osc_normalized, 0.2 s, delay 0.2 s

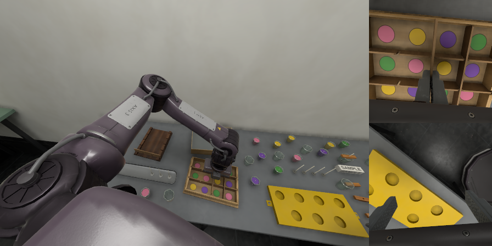R 439 -425 1015, 0 0 -100, -93 36 0, 110. L 420 62 914, 5 2 -100, 31 -95 0, 2. Base. Head 32 46. Camera 124 41 1562, 58 37 -73, 54 -84 0

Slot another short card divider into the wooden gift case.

[0.000, 0.000, 0.000, 0.000, 0.000, 0.000, -1.00, 0.001, -0.002, -0.011, 0.000, 0.000, 0.000, 1.00, 0.000, 0.000, 0.000, 0.000, 0.000]
